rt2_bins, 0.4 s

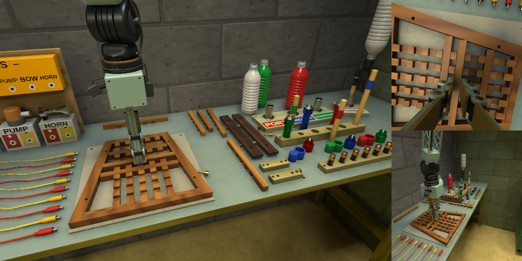R 710 -341 49, 0 -1 -100, 100 -1 0, 15. Base. Camera 152 -356 429, 84 -23 -50, -27 -96 -2

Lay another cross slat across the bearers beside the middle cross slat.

0 128 128 132 128 128 128 212 128 128 128
